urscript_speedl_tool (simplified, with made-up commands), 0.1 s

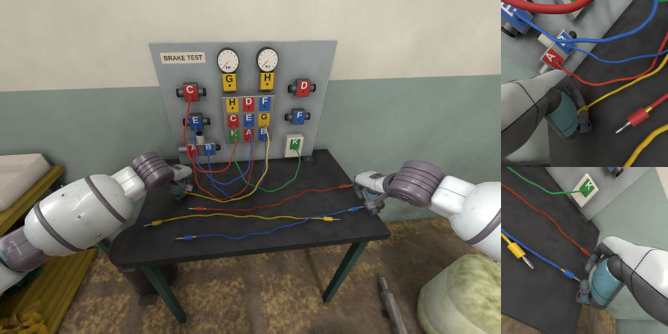R 396 524 470, 26 96 10, -15 -6 99, 10, tips 24 37 133, 26 80 136, 8 54 93. L -259 555 544, -16 98 8, -15 5 -99, 0, tips 25 -43 133, 27 -72 135, 9 -56 78. Base. Head -3 38. Camera 557, 0 62 79, 100 0 0

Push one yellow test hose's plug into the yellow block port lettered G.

right: speedl(in_tool([0.000, 0.000, 0.000, 0.00, 0.00, 0.00]), a=5)
right: rq_move(234)
right: set_thumb([0.000, 0.000, 0.000])
right: set_index([0.000, 0.000, 0.000])
right: set_middle([0.000, 0.000, 0.000])
left: speedl(in_tool([0.000, 0.000, 0.000, 0.00, 0.00, 0.00]), a=5)
left: rq_move(253)
left: set_thumb([0.000, 0.011, 0.005])
left: set_index([0.000, -0.010, 0.005])
left: set_middle([0.000, 0.000, 0.000])
set_base([0.000, 0.000, 0.00])
set_head([0.00, 0.00])
